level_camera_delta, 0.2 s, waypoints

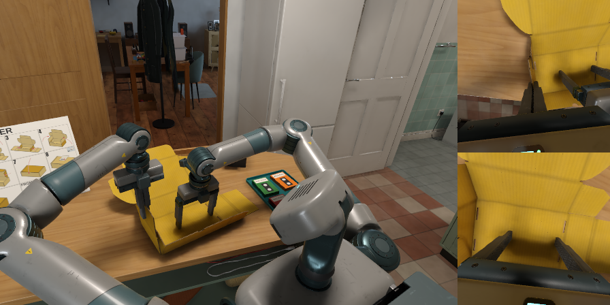R -85 714 796, -10 98 15, 82 0 58, 116. L -228 618 702, 2 100 2, 82 -3 57, 2. Base. Camera 1631, 2 49 87, 100 -5 0

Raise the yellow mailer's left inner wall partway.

R500512501500500500501 L480506486507501490498 B500500500
